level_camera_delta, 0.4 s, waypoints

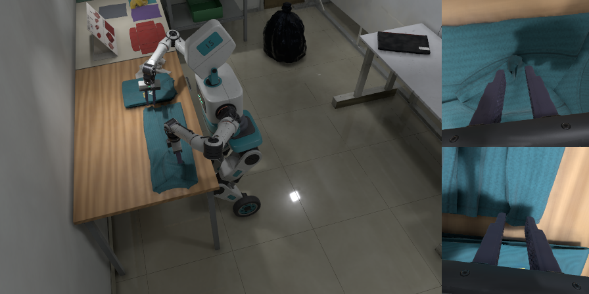R -527 1515 1718, -14 99 -3, -96 -14 -25, 30. L -308 1516 1250, 0 100 0, 25 0 -97, 31. Base. Camera 1580, -4 75 66, 100 5 0

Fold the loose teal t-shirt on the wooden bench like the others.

R501400500500500500500 L500399500500500500500 B500500500
